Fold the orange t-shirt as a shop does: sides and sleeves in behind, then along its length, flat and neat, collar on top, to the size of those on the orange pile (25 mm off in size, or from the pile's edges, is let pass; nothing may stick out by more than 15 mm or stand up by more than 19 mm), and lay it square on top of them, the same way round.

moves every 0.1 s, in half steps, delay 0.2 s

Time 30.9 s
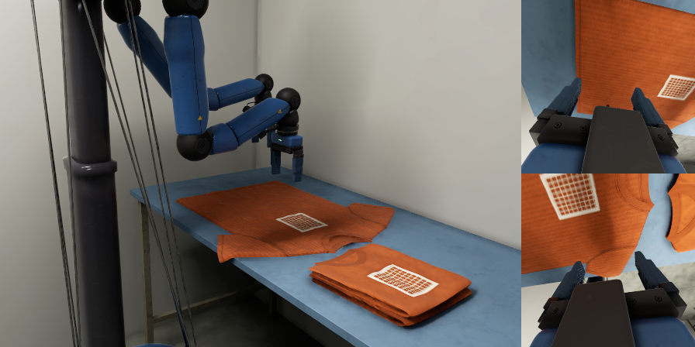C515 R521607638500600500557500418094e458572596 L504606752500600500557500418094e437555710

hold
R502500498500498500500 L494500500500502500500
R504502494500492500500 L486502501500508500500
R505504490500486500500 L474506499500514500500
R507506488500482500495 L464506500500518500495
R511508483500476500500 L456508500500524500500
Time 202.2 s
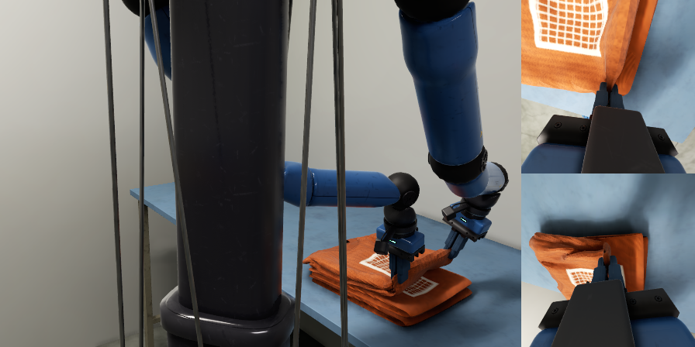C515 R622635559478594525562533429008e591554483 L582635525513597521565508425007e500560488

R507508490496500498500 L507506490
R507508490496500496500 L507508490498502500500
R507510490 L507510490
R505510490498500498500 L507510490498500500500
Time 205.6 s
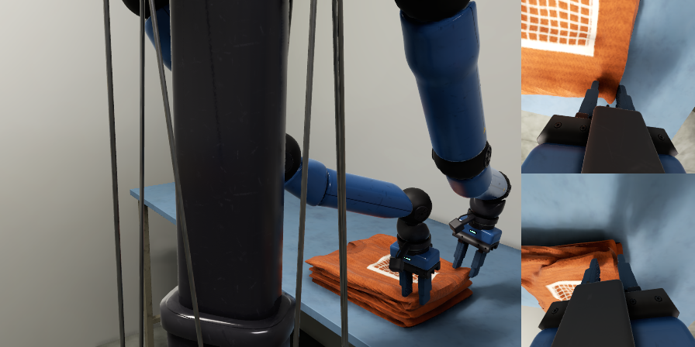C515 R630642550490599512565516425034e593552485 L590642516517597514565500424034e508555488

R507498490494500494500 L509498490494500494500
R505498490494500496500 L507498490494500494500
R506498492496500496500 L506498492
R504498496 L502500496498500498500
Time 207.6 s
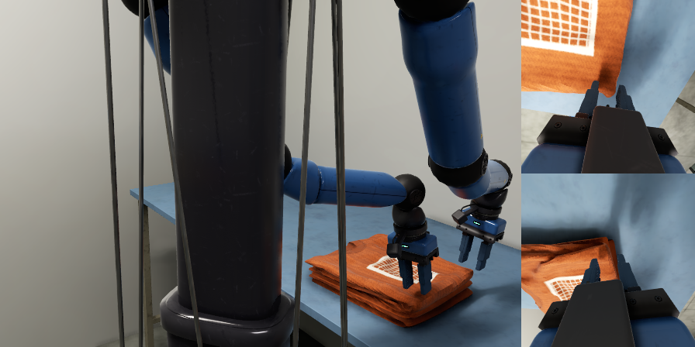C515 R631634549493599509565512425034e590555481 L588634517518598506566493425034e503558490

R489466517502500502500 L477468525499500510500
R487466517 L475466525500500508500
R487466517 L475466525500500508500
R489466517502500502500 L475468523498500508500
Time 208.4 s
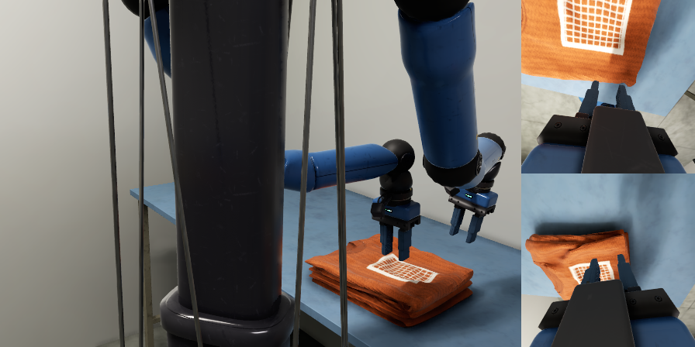C515 R626620556490599511565515425034e588555483 L577620528507600505565499424034e500559493

R487468517 L475468525498500506500
R487468517 L475468525498500506500
R489468517 L477466525500500506500
R489468517 L477468525500500506500
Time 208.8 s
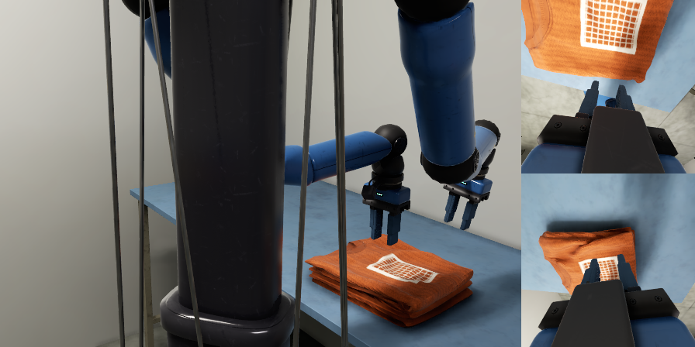C515 R623613560489599512565516425034e587554485 L572613534502600504565501424034e499559496

R489468519502500502500 L477468525500500506500
R489472517 L479472521500500506500
R491476512 L481476519500500504500
R492482508 L487482513500500504500
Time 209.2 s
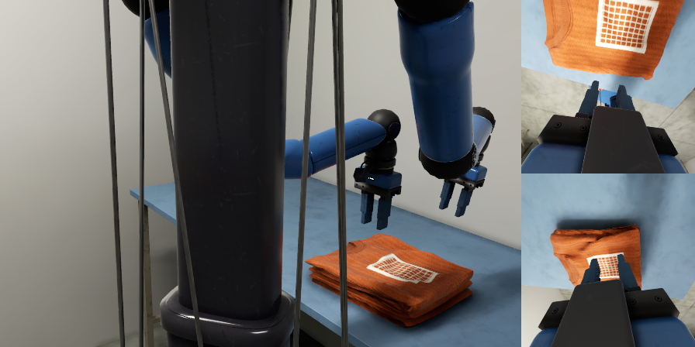C515 R621606564489598513564517425034e587552487 L567606539498600504565504424034e499559498

R496488506 L490488508
R498494502 L496494504
R500498500
L500498500
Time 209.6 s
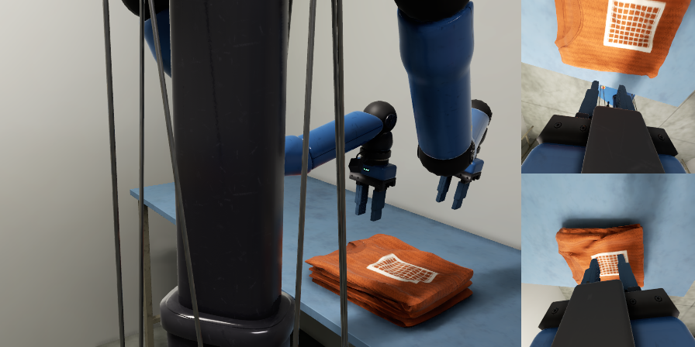C515 R620603566489598513564517426034e587551489 L565603541497600504565505424034e499558499

hold
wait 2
B500501498
B501506493
B502512485
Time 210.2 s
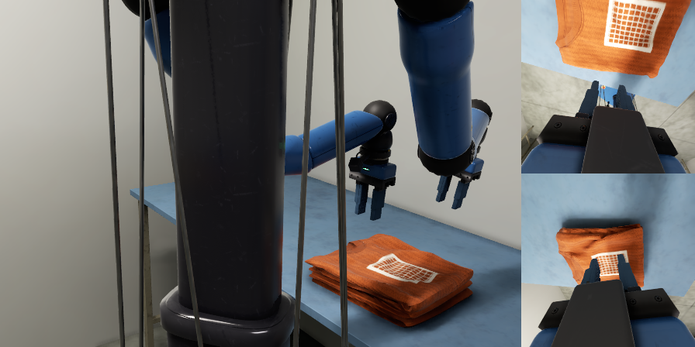C515 R620603566489598513564517425034e587551489 L565603541496600504565506424034e499558499

B503519477
B504525469
B506530462
B507535455
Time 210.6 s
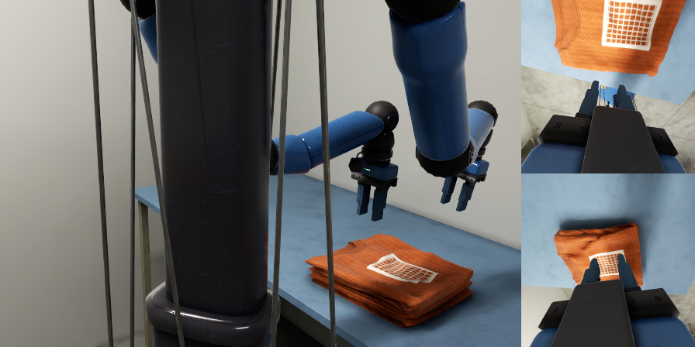C515 R622603561489598514559518421034e584551486 L565603540497600505560506420034e496558503

B508540449
B509545443
B510549437
B511553432
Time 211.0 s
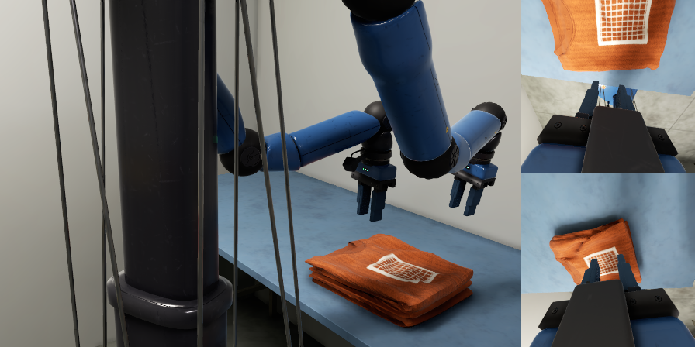C515 R625603550492598516546518413034e575551483 L565603539497600505546506412034e491558513

B512556429
L498500502 B512558425
B513560423
B514561421
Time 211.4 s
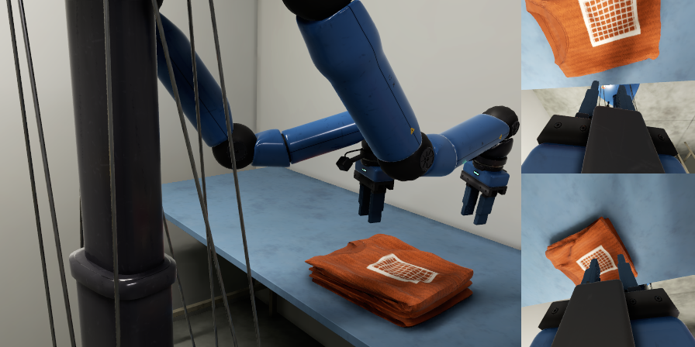C515 R625603534495598517526518405034e562551479 L564603537499600505526506404034e487558527

B514562420
B514563419
B514563420
B514561421
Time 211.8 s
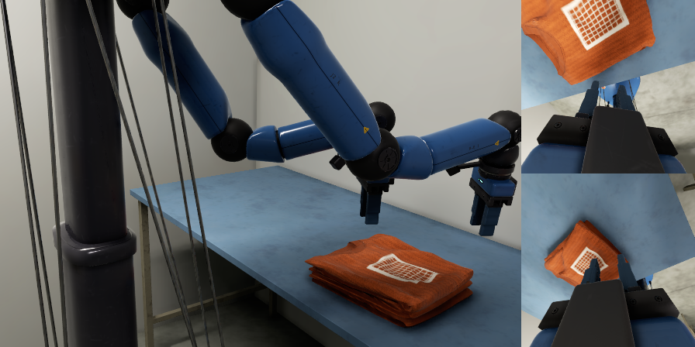C515 R622603517500598518501518402034e547551479 L564603534500600506501506400034e486558544

B513559423
B512557426
B512555429
B511552433
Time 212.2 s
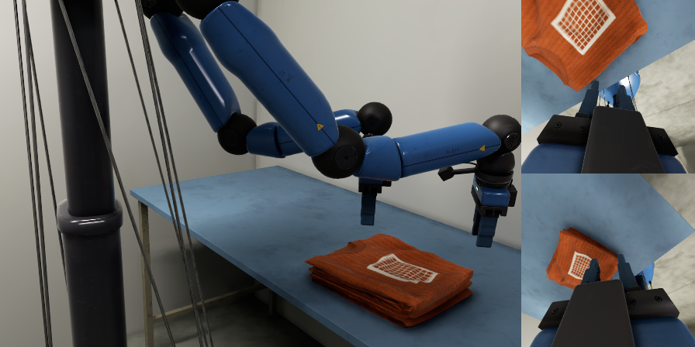C515 R615603502504598517478517404034e533551483 L562603533501600505477505403034e490558561

B510548438
B508544445
B507539450
B506534456
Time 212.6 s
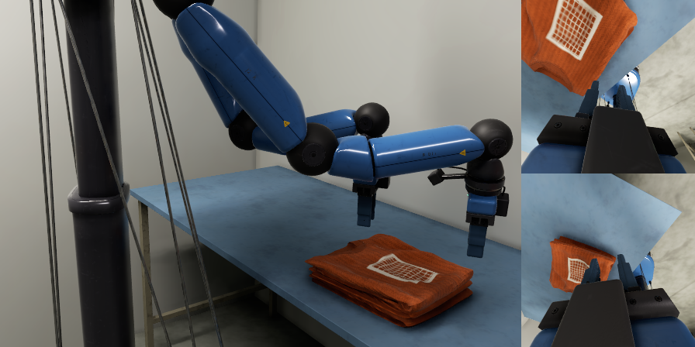C515 R607603491507598516459517410034e523551488 L561603531502600505459505409034e495558573

B506529463
B504523471
B503517478
B501511486
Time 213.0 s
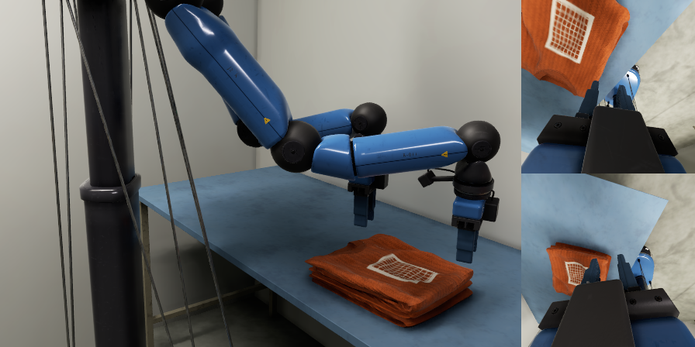C515 R601603485509598515449517416034e517551492 L560603531503600505448505415034e500558580

B501505494
hold
hold
hold
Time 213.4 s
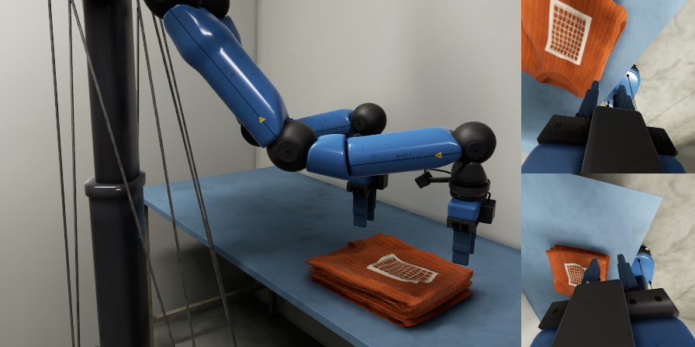C515 R599603484509598515447517417034e516551493 L560603530503600504446505416034e501558581

hold
hold
hold
R500504502e500506500 L500506500e500506500
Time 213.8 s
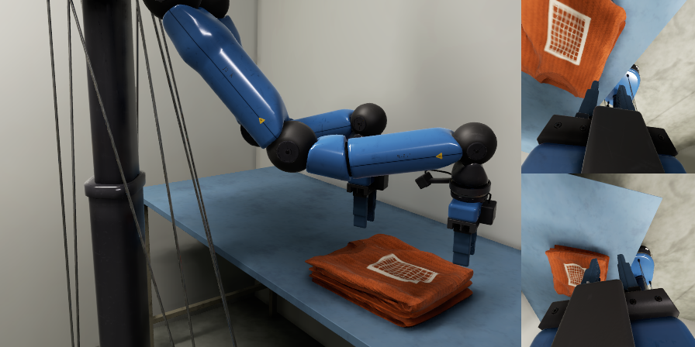C515 R599603484509598515447517417034e516551493 L560603530503600505446506416034e501558581

R500518500e500518500 L500518500e500518500
R498534498e500532500 L500532500e500532500
R500544498e498540500 L500544500e498540500
R500550500e500542500 L500550500e498542500
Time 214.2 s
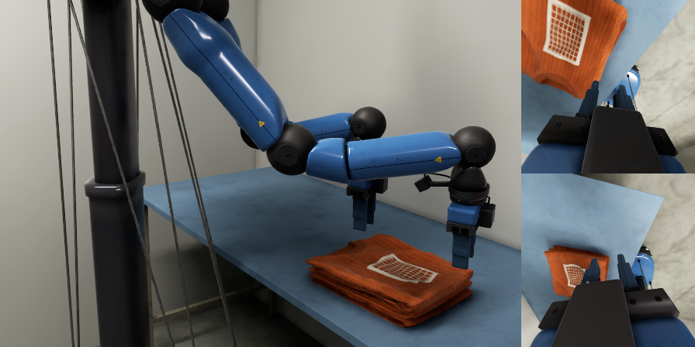C515 R599607484509598515447517417034e516555493 L560607530503600505446506416034e501562581

R500544500e500540500 L500544500e500540500
R500540500e500540500 L498540500e500540500
R500536500e500540500 L498538500e500540500
R498538500e500540500 L500538500e500540500
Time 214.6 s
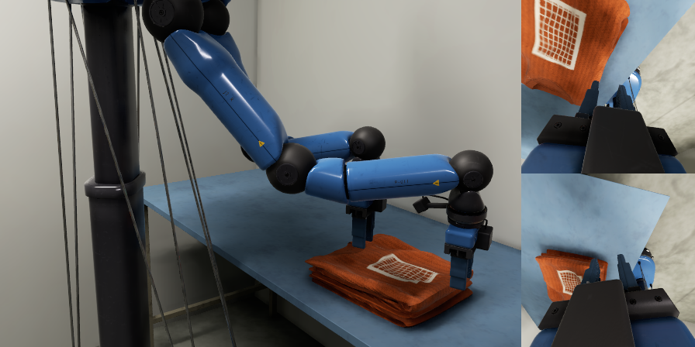C515 R599618484509598515447517417034e516564493 L560618530503600505446506416034e501571581

R498538500e500540500 L500536500e500540500
R500540500e500540500 L500538500e500540500
R500536500e500540500 L500538500e500540500
R500528502e500540500 L500528500e502538498
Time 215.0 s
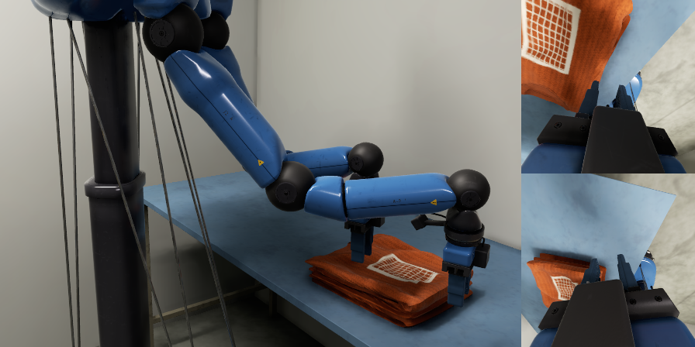C515 R599627484509598515447517417034e516573493 L560627530503600505446506416034e501580581

R500514502e500526500 L500512500e502526498
R500502500
L498500500
hold
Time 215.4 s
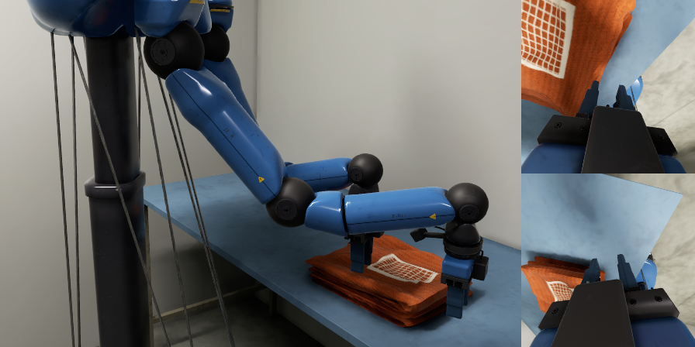C515 R599631484509598515447517417034e516579493 L560630530503600505446505416034e501586581

hold
R494500502500496500500 L505498510
R490500503500492498500 L511496521498502498500
R484500505498490496500 L516492533496502496500
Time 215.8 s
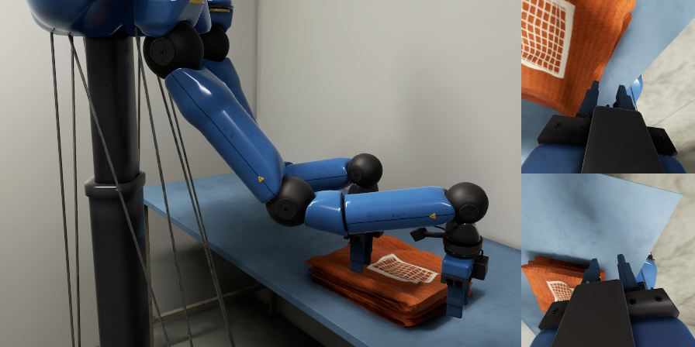C515 R599631484509598515448517416034e516579493 L561630531503600505446506416034e501586582

R478498507498486494500 L518490543494502496497
R473500511498482494500 L525490555494502496500
R469500514498478494500 L529490563494504496500
R467500518498476494500 L529492567494504496497
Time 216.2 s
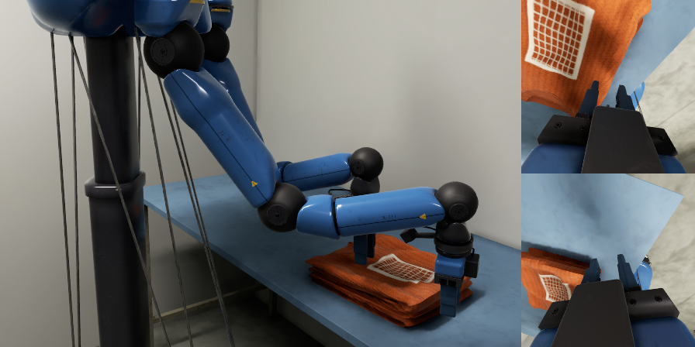C515 R594631485512598514458518411034e510583495 L565628540506600500444503417032e500589588

R465500518498476492497 L529492567492504494496
R463500520498478492497 L529494565492504494500
R461500524498478494500 L527494567494504494500
R461500526498476494500 L527496567494504494500
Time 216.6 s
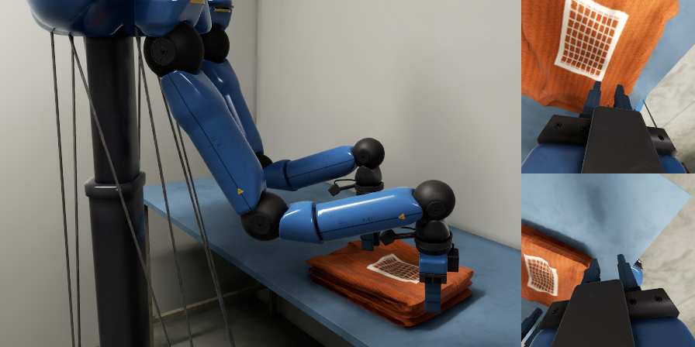C515 R587631489515598515476518405034e501589497 L572627555509599494442500419027e499591596

R461500526498474492500 L527498567492504494495
R459500528498474492500 L527498567492504494500
R458502532498476492500 L525498567492504494500
R458502534498476492500 L525498567492504494500
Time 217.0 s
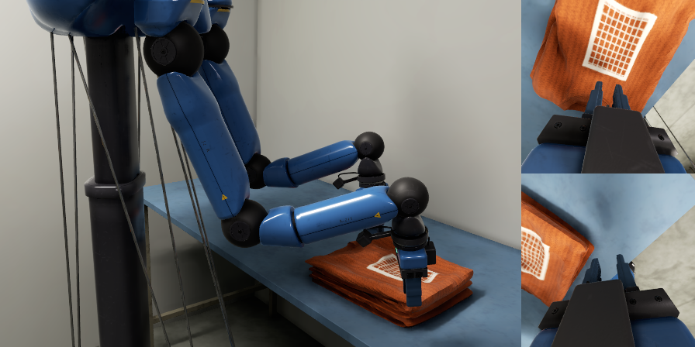C515 R578630495517597516496517402031e491594500 L578626570513598487439498421022e498593603

R458500536498474492500 L523500567492504494494
R458502538499474488500 L523502567492506492500
R456504542499476484500 L524504569491506488497
R454506546501478484500 L523508567491506486500
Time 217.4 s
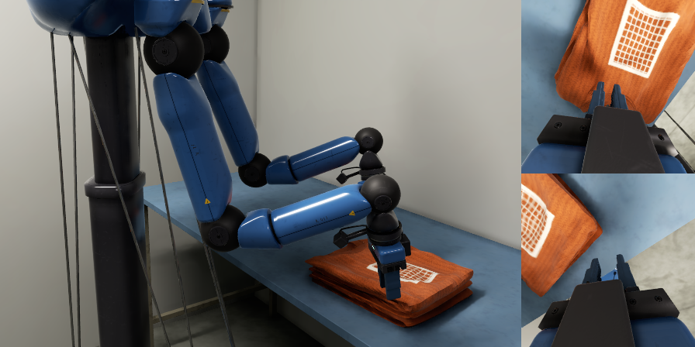C515 R568631503522596518516515402031e480597504 L583626585517596480436495423016e498594609

R452510548503478484500 L523512567491506488497
R452514550501478484500 L521516565491506488500
R453516552501478484500 L519518561491506488500
R453518552501478484500 L517522557493506488500
